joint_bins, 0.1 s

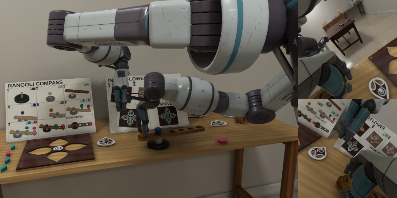R joints 69 -1 -77 100 8 -103 79, 560 283 83, 1 1 -100, 100 -1 1, 45, tips 21 25 153, 34 91 154, 9 90 154. L joints 113 50 -105 85 112 -106 -146, 650 370 175, 0 0 -100, 100 0 0, 8, tips 21 -44 153, 34 -72 155, 9 -72 154. Torso joints 477. Base. Camera -558 493 514, 95 -20 -25, -21 -98 -2

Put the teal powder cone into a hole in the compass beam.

132 130 131 133 132 123 127 113 128 125 128 128 130 128 127 131 128 128 128 128 128 128 128 128 17 128 128 128 128 128 128 128 128 128 127 128 128 128
